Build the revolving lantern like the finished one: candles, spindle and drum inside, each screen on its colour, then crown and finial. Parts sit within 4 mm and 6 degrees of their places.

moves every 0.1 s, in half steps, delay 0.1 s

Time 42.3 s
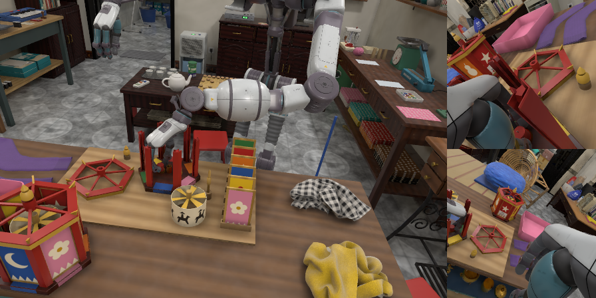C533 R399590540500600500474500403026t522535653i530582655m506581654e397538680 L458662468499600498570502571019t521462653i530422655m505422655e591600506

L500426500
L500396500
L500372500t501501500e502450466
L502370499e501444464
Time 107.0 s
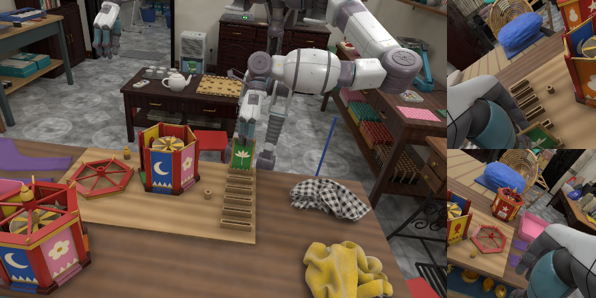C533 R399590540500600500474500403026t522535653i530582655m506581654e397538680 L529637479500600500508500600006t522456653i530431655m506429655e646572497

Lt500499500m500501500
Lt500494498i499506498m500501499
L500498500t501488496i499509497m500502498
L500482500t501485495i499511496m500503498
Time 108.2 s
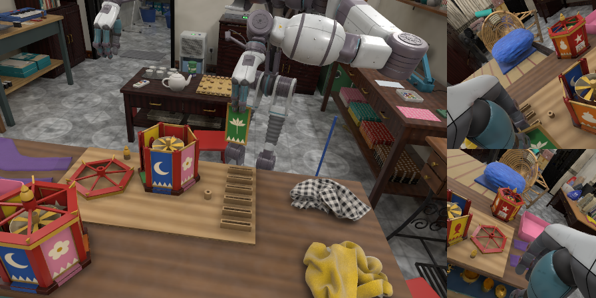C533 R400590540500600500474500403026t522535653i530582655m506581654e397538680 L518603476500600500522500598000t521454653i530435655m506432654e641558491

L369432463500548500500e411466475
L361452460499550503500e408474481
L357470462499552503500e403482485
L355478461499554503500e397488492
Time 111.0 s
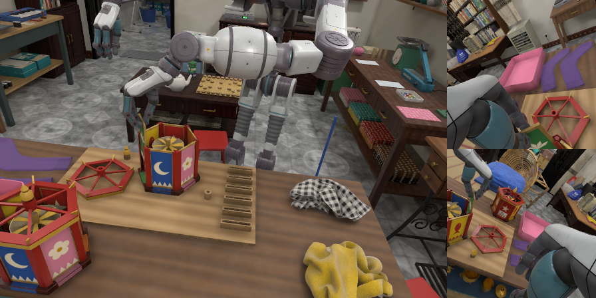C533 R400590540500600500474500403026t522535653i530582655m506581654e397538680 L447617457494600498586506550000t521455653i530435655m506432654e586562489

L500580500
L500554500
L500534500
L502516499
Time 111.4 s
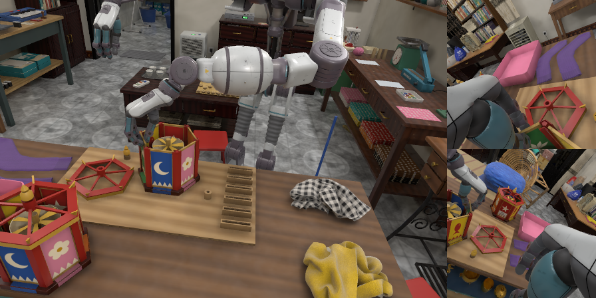C533 R399590540500600500474500403026t522535653i530582655m506581654e397538680 L447631457494600498586506550000t521454653i531435655m506432654e585570492

hold
L500500500
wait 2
Rt500497500i500503500m500504500 L500498500t502493498i499506498m500502499
Rt500496500i500504500m500505500 Lt500501500i500501500m500501500
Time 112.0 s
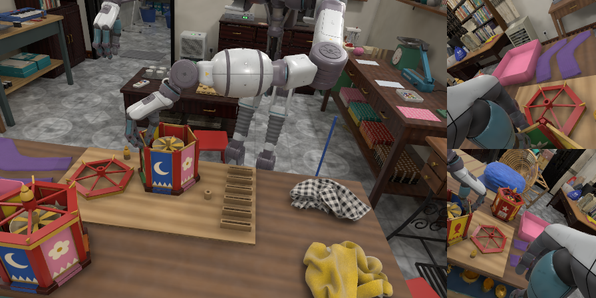C533 R399590540500600500474500403026t522535653i530582655m506581654e397538680 L447633457494600497586507550000t521454653i530435655m506432654e585572492

Li500499500m500499500
R501502497 L500498500
R502508486500502500500 Lt500500499i500499500m500499500
R505520467500504500500 L500494500t500501500i500499500m500498500
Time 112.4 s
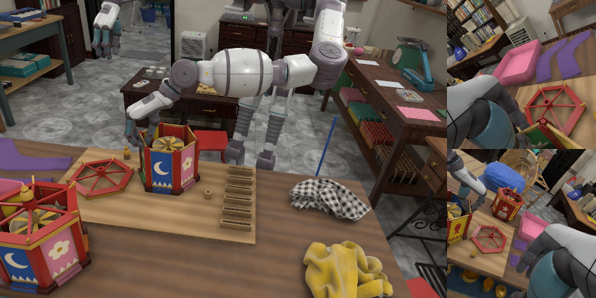C533 R400590540500600500474500403034t521531653i530585655m506586654e397538680 L447632457494600497586507550004t521456653i530433655m506431654e585571492

R508538437500508500500 L500480500t500505500i500494500m500494500
R513556408500510500500 L502460499t500506501i500486500m500493500
R516568387500510500500 L510434498t500504500i500491499m500495500e513464485
R517574378501512502500 L527422496502498499500t500501500i499497499e529456482
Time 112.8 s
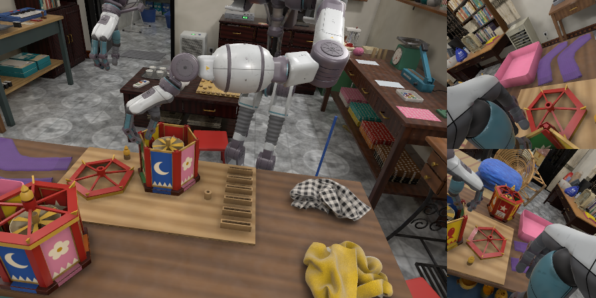C533 R401598526501600500469500405034t521531653i530585655m506586654e395546668 L447627457494600497586507550017t521461653i530424655m506425654e586570492

R516574376499512503500 L566430496502494499500t500499500e565464479
R518574377499512503500 L608452495501492497500e602480482
R519576379499514503500 L639472491501490497500e630490486
R519570374499514503500 L646470488502488499500e636486495
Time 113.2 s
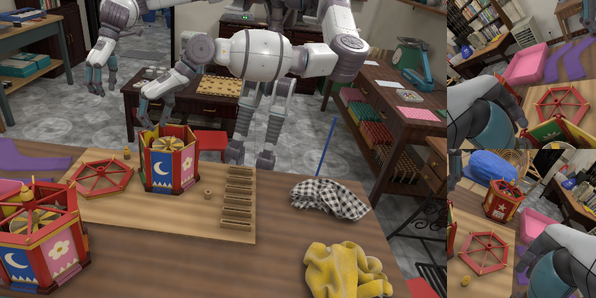C533 R404614502501600501461501408034t522531653i530585655m506586654e397561643 L462615456495600497584506554017t521461653i530424654m506424654e598563488

R517572373497514503500 L649474489504488498500e638484503
R518574375497512503500 L648476492503488497500e636482508
R517576378499512503500 L648480492503488497500e633480516
R515574379499512503500 L647476490503488497500e632478523
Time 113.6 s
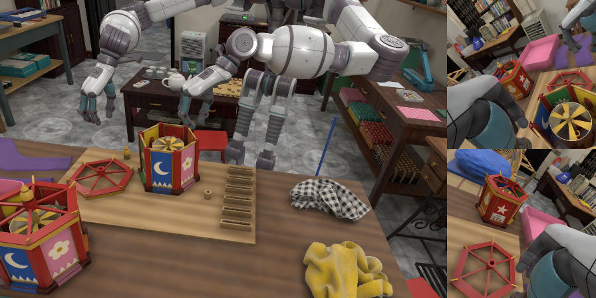C533 R408628477501600501453501412034t522531653i530585655m506586654e404572618 L492609454495600497579506561017t521461653i530424654m506424654e626560488

R514574390497512503500 L649472489504488498500e631472530
R514578410496510502500 L650476491503488497500e628472538
R508570446 L650478491503488497500e625470546
R501548478 L647472490503488497500e621466552
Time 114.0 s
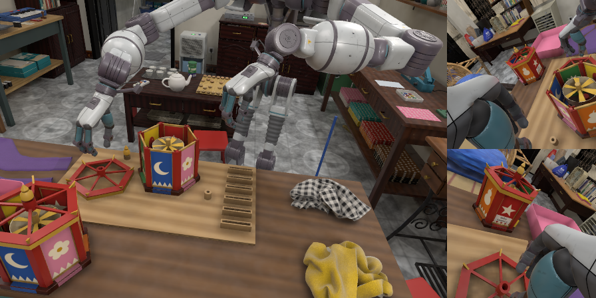C533 R411644457501600501447501415034t522531653i530585655m506586654e416580596 L521604452497600497574504567017t521461653i530424654m506424654e652556494

R497528499 L648474492504488498500e619464558
L647476494503488497500e615464564
L648474492503488497500e609462571
L648472487502488499500e604458578
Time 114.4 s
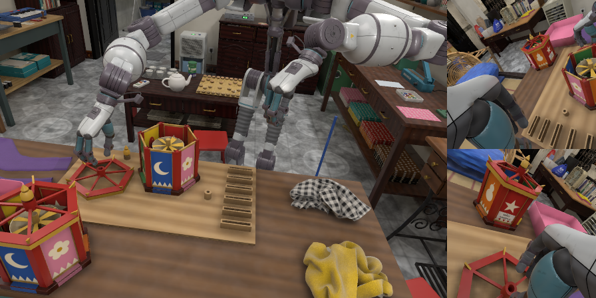C533 R410649456500600500446500416034t522531653i530585655m506586654e419583593 L550598450498600498568503573017t521461653i530424654m506424654e676549505

L648478487504488498500e596456579
L647478490504488498500
L639472491501488497500
L628474492501488497500
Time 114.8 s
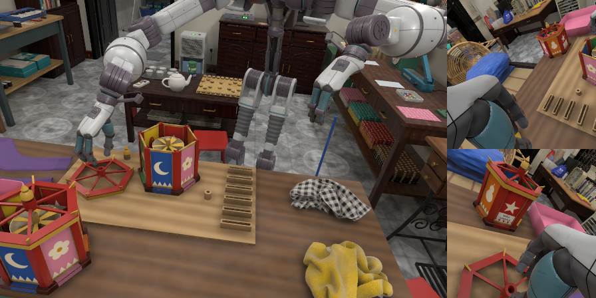C533 R411649455500600500446500416034t522531653i530585655m506586654e419583593 L580593448499600499562501579017t521461653i530424654m506424654e696540521

L597484495
L564490495502494499500
L529496496
hold
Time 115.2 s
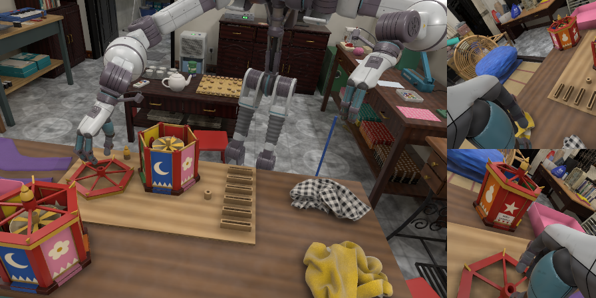C533 R411649456500600499446500416034t522531653i530585655m506586654e419583593 L598590447499600500557501582017t521461653i530424654m506424654e707535534

hold
hold
hold
hold
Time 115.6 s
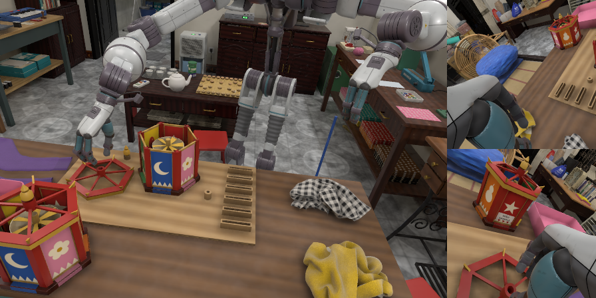C533 R410649456500600500446500416034t522531653i530585655m506586654e419583593 L598590447500600500557500582017t521461653i530424654m506424654e707534535

hold
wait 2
R500512500t500504500i500496500m500497500
R499526498t500503500i500498500m500499500
R499548498t500507499i499496499m500498500
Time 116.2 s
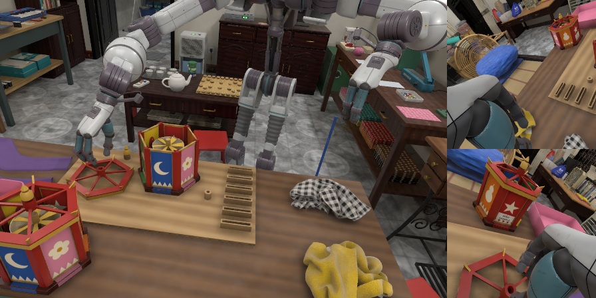C533 R410649455500600499446500416033t522531653i530585655m506585654e420583593 L598590447500600500557500582017t521461653i530424654m506424654e707534535

R499558498t500501500i500498500m500498500
R500552500t500501500i500498500m500499500
R498534501t500505499i500495499m500498499
R500514500t500499500i500499500m500499500
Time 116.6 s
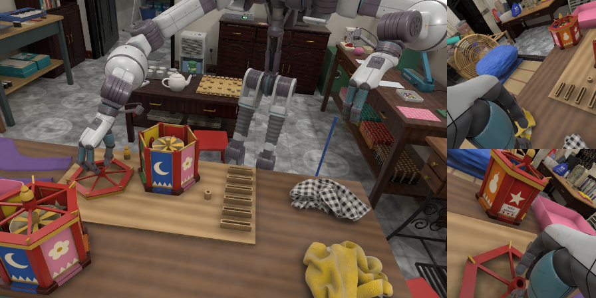C533 R411660455500600500446500416026t522535653i530581655m506583654e422586592 L598590447500600500557500582017t521461653i530424654m506424654e707534535

Ri500502500
R500502500
hold
hold
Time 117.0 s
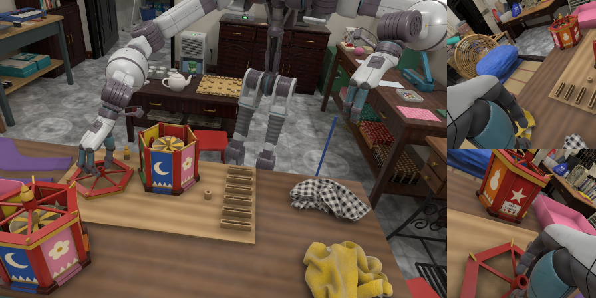C533 R410661455500600500446500416026t521535653i530581654m506582654e423587592 L599590447500600500557500582017t521461653i530424654m506424654e707534535

hold
Rt500501500i500499500m500499500
Rt500504500i500496500m500495500
hold
Ri500496500m500495500
Rt500498500i500501500m500495500
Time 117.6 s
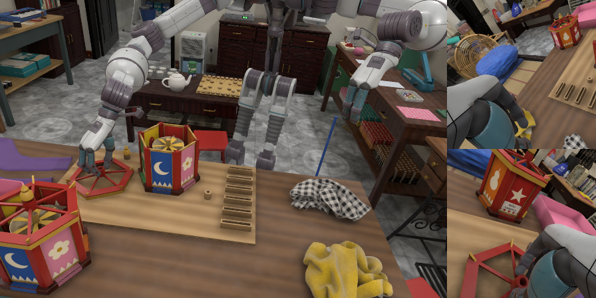C533 R410661455500600500446500416020t522537653i530579655m506577654e423587592 L598590447500600500557500582017t521461653i530424654m506424654e707534535

Rt500502500i500499500m500499500
Rt501510498i500494499m500499499
Rt501514496i500492497m500498498
R500498500t500510497i500494498
R500484500t501510497i499493498
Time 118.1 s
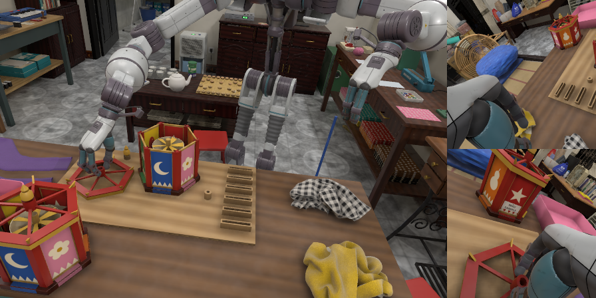C533 R410661455500600500446500416017t522539653i530577654m506576654e423587592 L598590447500600500557500582017t521461653i530424654m506424654e707534535

R500460500
R500422500t501510498m501496499
R500390500
R498366501t501512496i500491497m500495498
